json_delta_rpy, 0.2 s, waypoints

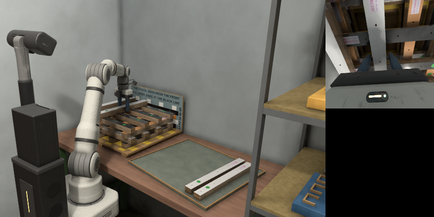R 570 232 160, -1 -1 -100, -10 -99 1, 52. Base. Camera -692 -918 694, 79 54 -30, 57 -82 2

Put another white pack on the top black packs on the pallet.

{"arm": {"position": {"x": -0.8, "y": -1.0, "z": 21.7}}, "base": {"forward": -0.2, "left": 0.0, "turn_left": 0.0}}
